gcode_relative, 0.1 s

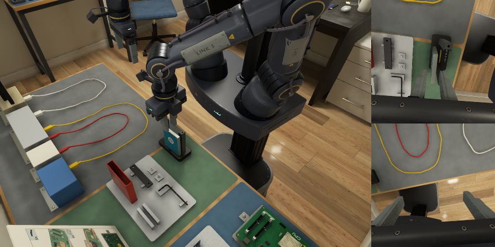R 394 -207 237, 0 0 -100, 0 -100 0, 110. L 420 109 152, -4 -1 -100, -98 -19 4, 22. Base. Camera 671 565 699, -39 -57 -72, -82 57 -1

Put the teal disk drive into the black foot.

G4 P0
